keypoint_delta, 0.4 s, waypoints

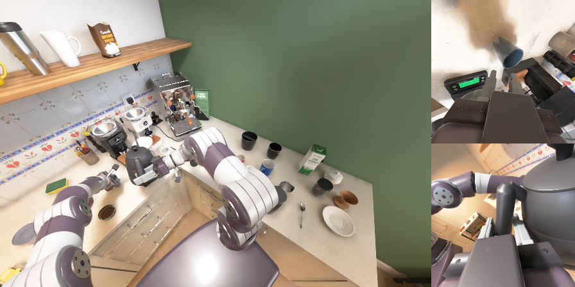R -316 529 307, -86 16 -48, -37 46 81, 41. L -583 743 428, -25 77 59, -69 -57 45, 30. Base. Head -40 46. Camera 852, 0 72 69, 100 0 0

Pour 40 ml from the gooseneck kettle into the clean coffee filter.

R500453512496498508510507483 L500500500 B500500500
